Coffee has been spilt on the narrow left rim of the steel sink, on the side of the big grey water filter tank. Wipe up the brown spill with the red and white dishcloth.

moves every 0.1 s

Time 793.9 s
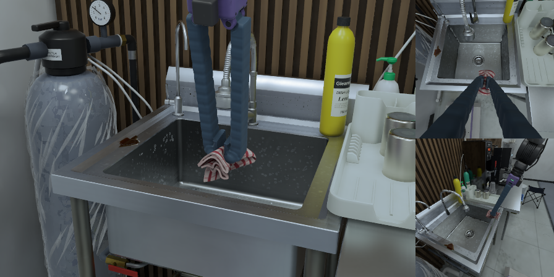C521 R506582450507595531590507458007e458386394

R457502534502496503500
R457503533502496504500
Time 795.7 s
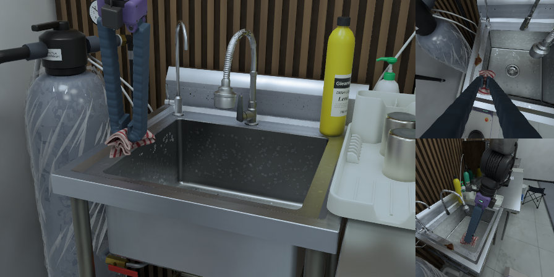C521 R456588490493594533594517471007e438389424

R494502509
R487506521
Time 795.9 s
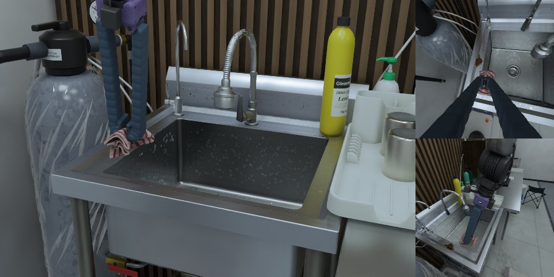C521 R454589493493594534594517471007e438389425

R482510530
R481512532
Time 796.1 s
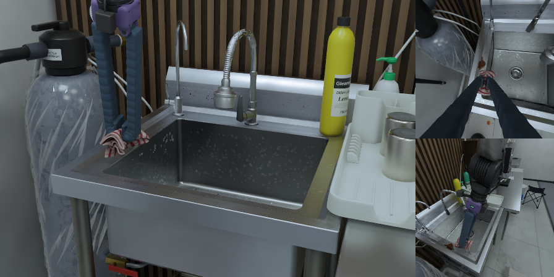C521 R450593499493594533594517471007e436392431

R484514530
R490517526
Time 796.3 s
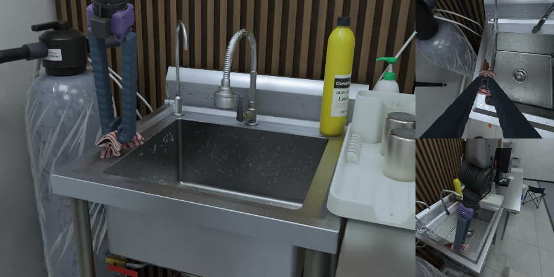C521 R447596506493594533594517471007e434395437

R498517522501500500500
R503515518
